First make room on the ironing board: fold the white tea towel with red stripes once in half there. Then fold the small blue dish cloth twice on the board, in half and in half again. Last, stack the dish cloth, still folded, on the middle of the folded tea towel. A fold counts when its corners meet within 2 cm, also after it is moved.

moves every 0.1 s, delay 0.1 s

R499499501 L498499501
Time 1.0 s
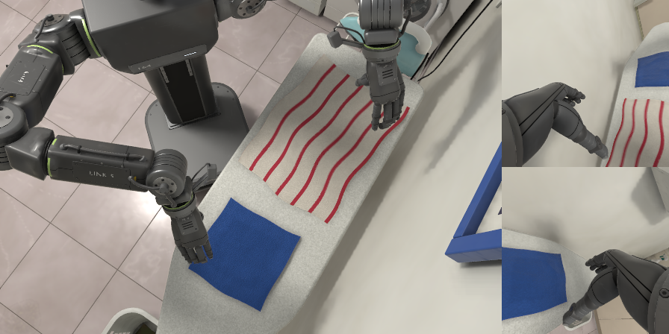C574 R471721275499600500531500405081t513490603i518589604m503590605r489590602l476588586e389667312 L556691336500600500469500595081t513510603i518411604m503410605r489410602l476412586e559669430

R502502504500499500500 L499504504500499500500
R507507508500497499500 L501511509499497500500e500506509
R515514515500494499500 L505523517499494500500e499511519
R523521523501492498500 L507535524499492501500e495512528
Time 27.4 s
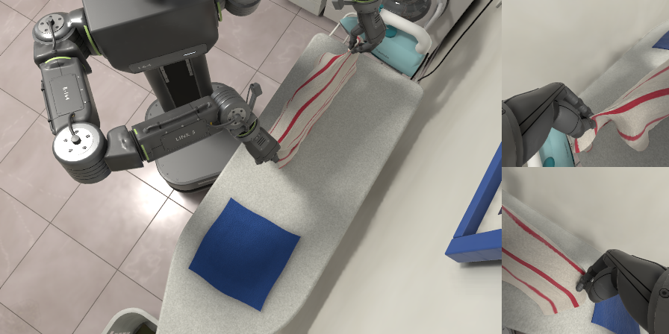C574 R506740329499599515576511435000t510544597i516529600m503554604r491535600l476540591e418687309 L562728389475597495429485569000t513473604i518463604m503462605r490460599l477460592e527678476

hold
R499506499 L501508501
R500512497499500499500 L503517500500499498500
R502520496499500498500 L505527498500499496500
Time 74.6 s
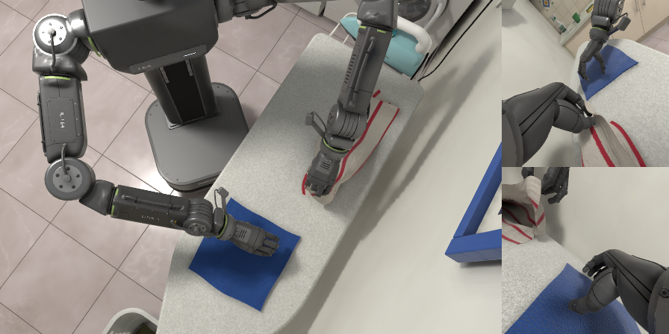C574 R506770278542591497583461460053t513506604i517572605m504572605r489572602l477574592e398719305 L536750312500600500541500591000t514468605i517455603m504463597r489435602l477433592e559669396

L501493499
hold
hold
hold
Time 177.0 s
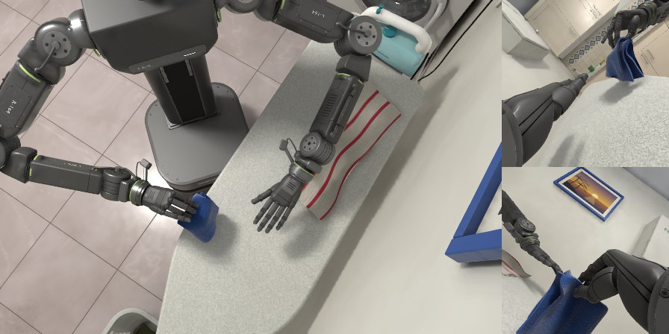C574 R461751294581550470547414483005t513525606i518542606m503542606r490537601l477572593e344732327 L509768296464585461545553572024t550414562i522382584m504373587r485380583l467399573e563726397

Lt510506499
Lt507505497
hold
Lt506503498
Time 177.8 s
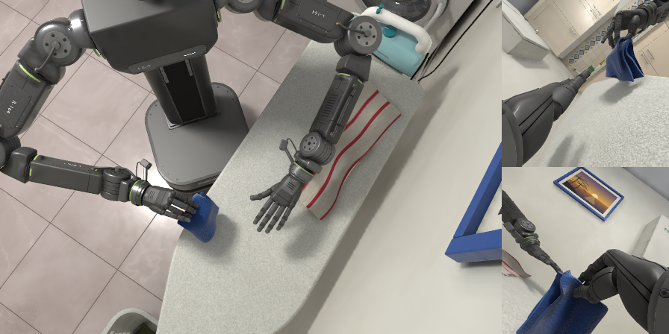C574 R461751294581550470547414483005t513525606i518542606m503542606r490537601l477572593e344732327 L509768296464585461545553572033t564421560i522380582m504371586r485378582l466397572e563726397

Lt505504499
Lt504505498
Lt509510496
Lt511512496
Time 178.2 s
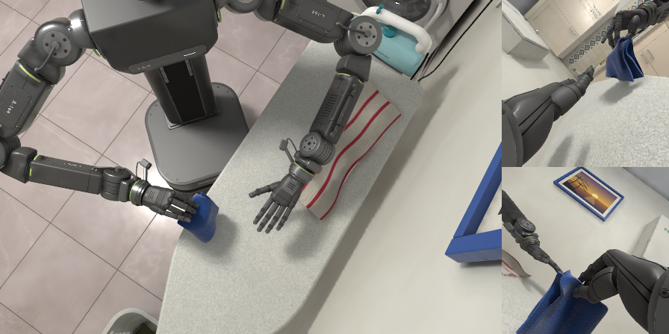C574 R461751294581550470547414483005t513525606i518542606m503542606r490537601l477572593e344732327 L509768296464585461545553572037t568425558i522380582m504371586r485378582l466397572e563726397

Lt512513496
Lt513515497
Lt503504500
Lt509513496
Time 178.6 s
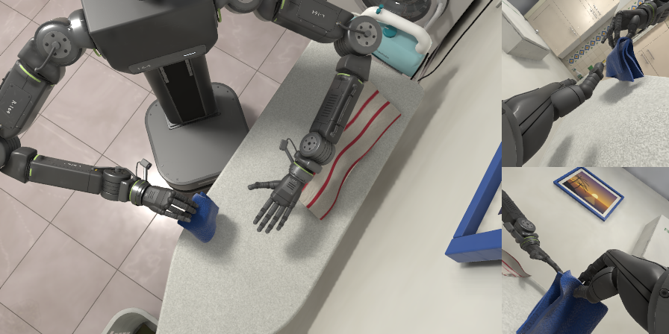C574 R461751294581550470547414483005t513525606i518542606m503542606r490537601l477572593e344732327 L509768296464585461545553572054t584442554i522380582m504371586r485378582l466397572e563726397

Lt508513495
Lt513520491
Lt515536483
Lt511538481
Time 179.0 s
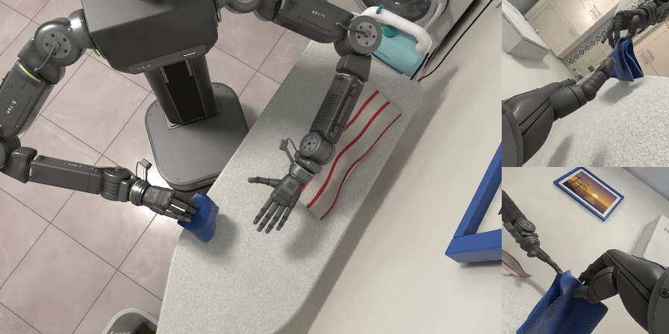C574 R461751294581550470547414483005t513525606i518542606m503542606r490537601l477572593e344732327 L509768296464585461545553572077t598465544i522380582m504371586r485378582l466397572e563726397

Lt505533483
hold
hold
hold
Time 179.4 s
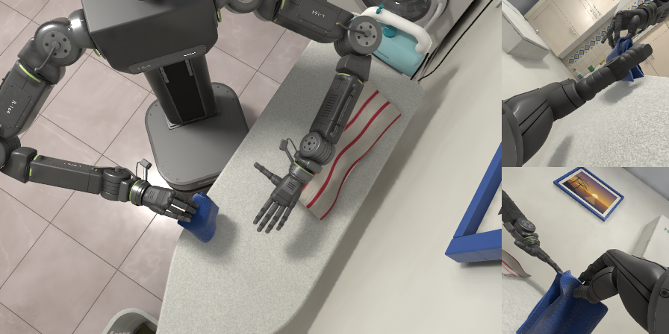C574 R461751294581550470547414483005t513525606i518542606m503542606r490537601l477572593e344732327 L509768296464585461545553572081t604493530i522380582m504371586r485378582l466397572e563726397

R506498500 L502500509500499499500
R514495498500499500500 L506501519
R526492496 L512502534501497497500
R536489494 L517504546501496496500
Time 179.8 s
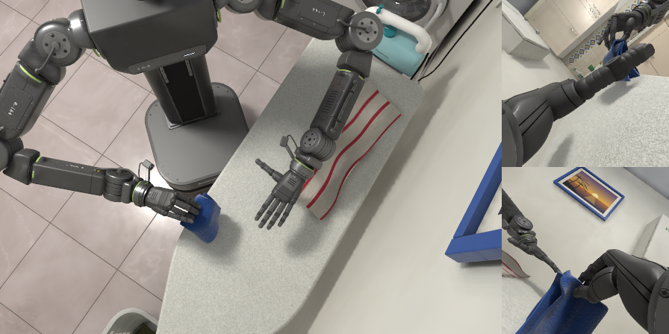C574 R465750293582550471547414483005t513525606i518542606m503542606r490537601l477572593e347733325 L511769302466585460545552573081t603495529i522380582m504371586r485378582l466397572e565724402

R542488492499499499500e538507480 L520504554502495495500
R545487492499498499500 L521505558502495495500
R545487492 L521504558502495495500
R542487492500499499500 L520504555502496495500
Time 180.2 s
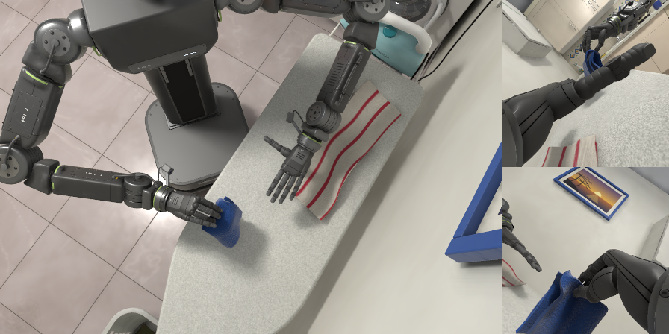C574 R481746290582549472547413485005t514525606i518543606m503543606r490537601l477572593e361735318 L520770321474588460543548577081t603495529i522380582m504371586r485378582l466397572e567716419

R532490494 L515503543501497496500
R522493496 L511503530501498497500
R514496497500500500500 L507502519
R507497498e509496496 L503501511
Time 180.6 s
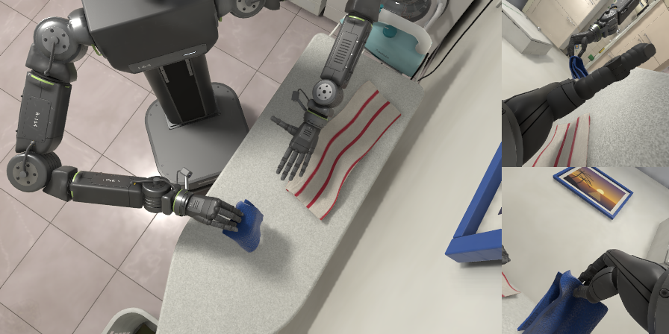C574 R490743288583549473546413485005t514525606i518543606m503543606r490537601l477572593e369736315 L525771332479589460542545579081t603496529i522380582m504371586r485378582l466397572e567710428

L501500506
hold
hold
R499499501
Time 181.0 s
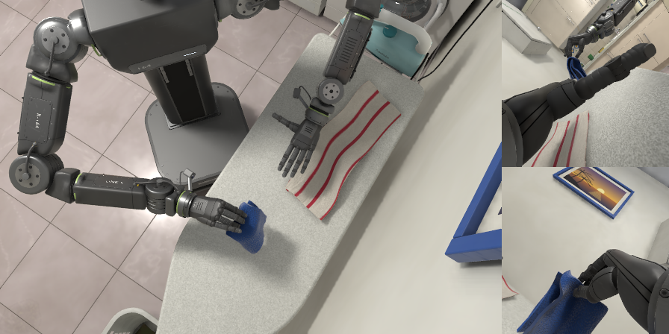C574 R491743287583549473546413485005t514525606i518543606m503543606r490537601l477572593e371735313 L525772334479589460542545579081t603496528i522380582m504371586r485378582l466397572e567707430

hold
hold
hold
hold
